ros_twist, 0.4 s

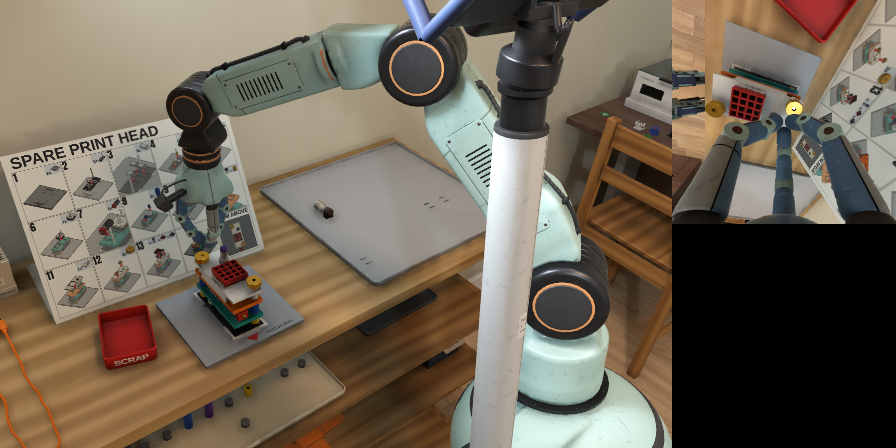R 461 298 156, 0 0 -100, 98 -21 0, 4, tips 0 -10 147, 9 5 147, -9 5 147. Base. Camera -354 725 826, 61 -54 -57, -63 -77 6

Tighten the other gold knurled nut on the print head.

twist: {linear: {x: -0.047, y: -0.014, z: 0.000}, angular: {x: -0.01, y: 0.01, z: 1.79}}
gripper: {position: 0.004}
thumb: {thumb_x: 0.000, thumb_y: 0.000, thumb_z: 0.000}
index: {index_x: 0.000, index_y: 0.000, index_z: 0.000}
middle: {middle_x: 0.000, middle_y: 0.000, middle_z: 0.000}
cmd_vel: {linear: {x: 0.000, y: 0.000}, angular: {z: 0.000}}
